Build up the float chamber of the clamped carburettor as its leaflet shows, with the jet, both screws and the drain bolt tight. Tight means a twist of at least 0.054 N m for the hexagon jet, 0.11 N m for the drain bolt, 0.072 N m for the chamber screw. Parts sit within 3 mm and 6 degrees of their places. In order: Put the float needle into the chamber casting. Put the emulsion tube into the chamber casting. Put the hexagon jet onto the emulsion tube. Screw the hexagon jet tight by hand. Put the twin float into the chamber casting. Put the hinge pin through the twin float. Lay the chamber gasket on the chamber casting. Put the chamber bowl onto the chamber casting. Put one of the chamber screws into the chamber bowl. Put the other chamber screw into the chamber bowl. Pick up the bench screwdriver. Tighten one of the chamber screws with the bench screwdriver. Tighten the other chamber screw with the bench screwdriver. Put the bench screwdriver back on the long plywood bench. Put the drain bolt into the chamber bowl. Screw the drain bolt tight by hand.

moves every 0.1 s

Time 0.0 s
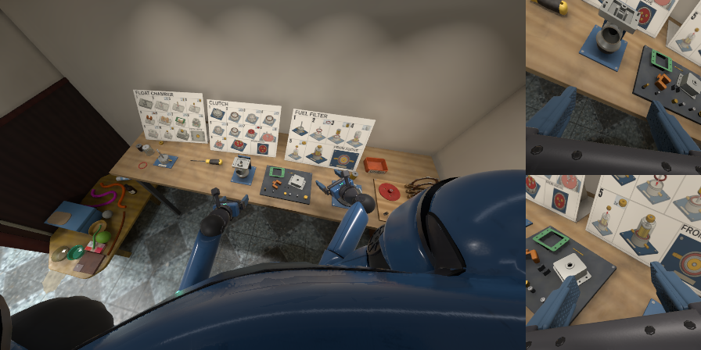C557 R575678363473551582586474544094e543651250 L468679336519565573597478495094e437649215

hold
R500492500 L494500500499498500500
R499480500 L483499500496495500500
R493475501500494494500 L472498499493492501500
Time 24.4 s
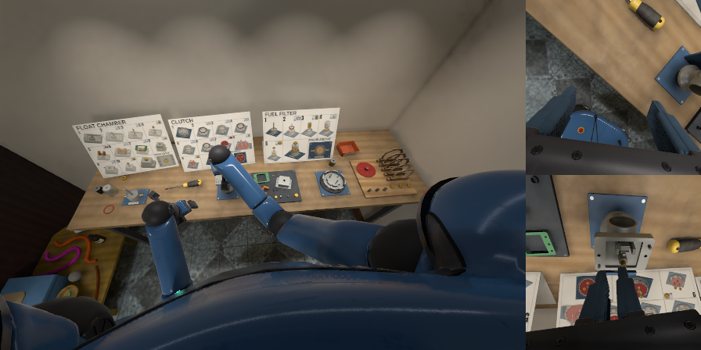C557 R456672365487594531407500463014e514637291 L417673316489593535581487558094e445651226

R531505493501469500509
R537510492502468498500
R541513491502469497505
R543516490502470495500
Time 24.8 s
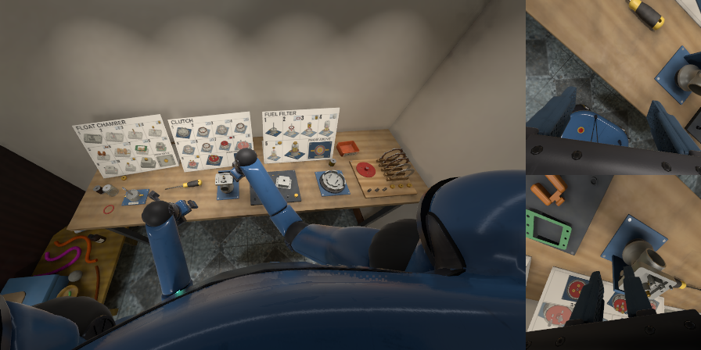C557 R472677361477594525434503425028e527644285 L416673316489593536581487558094e445651226

R544518489502471493504
R544519489500472491500
R545520489498472489500
R544521490497472489500
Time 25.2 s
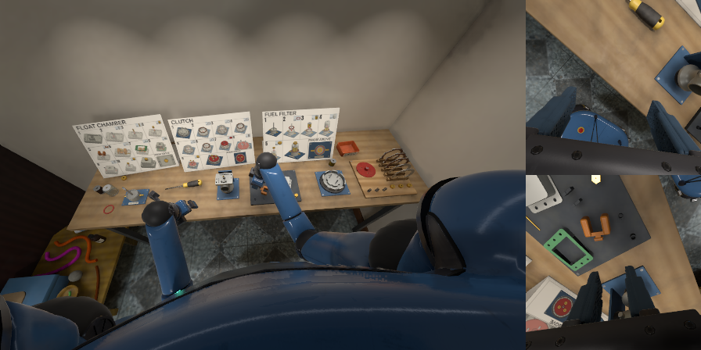C557 R492686356481597514473509404032e536648279 L416673316489593536581487558094e445651226

R543522489496471488500
R540522490495470488500
R537522491495471489500
R531521493497473491500
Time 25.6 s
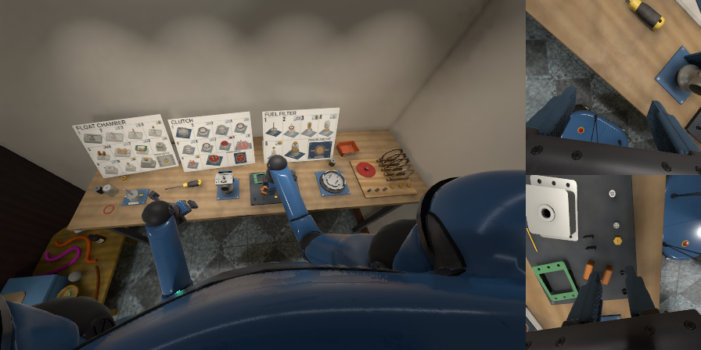C557 R509695352494600502517503402032e540648277 L416673316489593536581488558094e445651225

R524521494498475493500
R516518496499482495500
R509514498500489497500
R504508500
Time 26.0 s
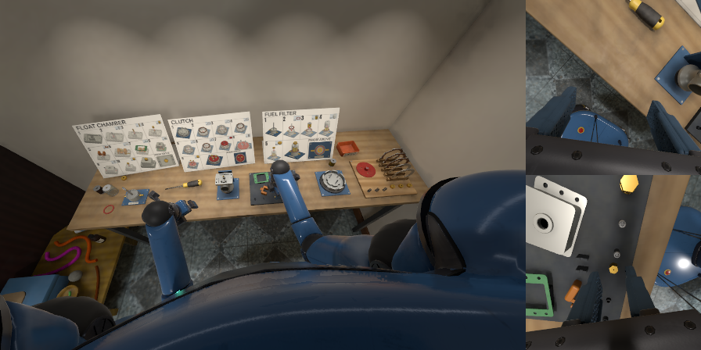C557 R515703351500600500541500409032e541649276 L416673316489593536581488558094e445651226

R501502500500498499500
hold
hold
R500507500500500500496
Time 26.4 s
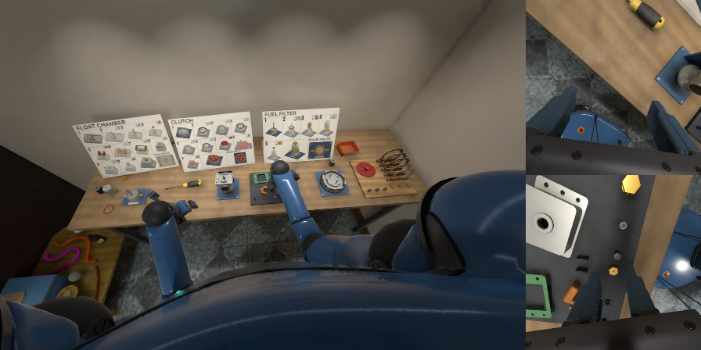C557 R515703351500600500542500409032e541649276 L416673316489593535581488558094e445651226

R500513499500498500492
R500513499
R500511499501498500500
R500507500
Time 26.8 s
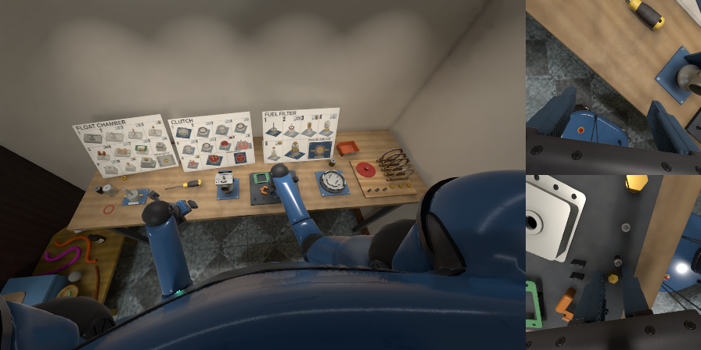C557 R515709351500600500544500410024e541649275 L416673316489593535581488558094e445651225

hold
hold
R500499500500500501476
hold
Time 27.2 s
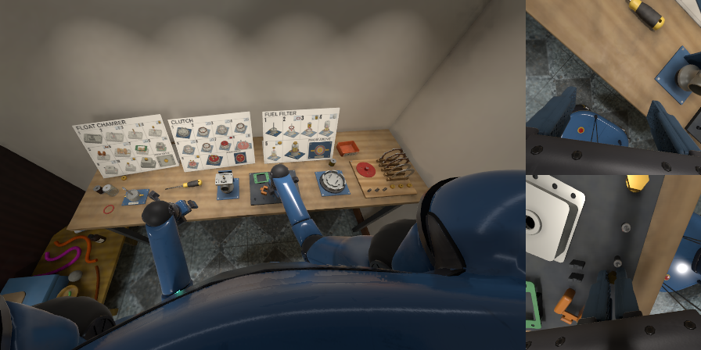C557 R515709351500600500544500410011e541649275 L416673316489593536581488558094e445651226

hold
hold
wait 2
R496490501500503500500
R491480502500506500500
